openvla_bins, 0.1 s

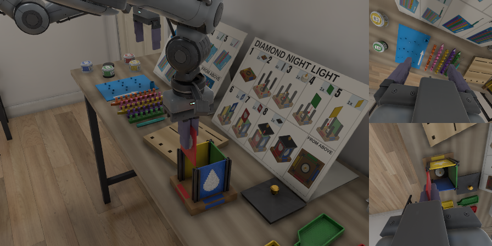R 8 39 735, 0 84 54, 90 -24 37, 6. L -130 -287 1180, 0 84 54, 63 41 -65, 94. Base. Camera 592, 0 -84 -54

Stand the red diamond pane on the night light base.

128 129 129 128 128 128 1 128 128 128 128 128 128 255 128 128 128
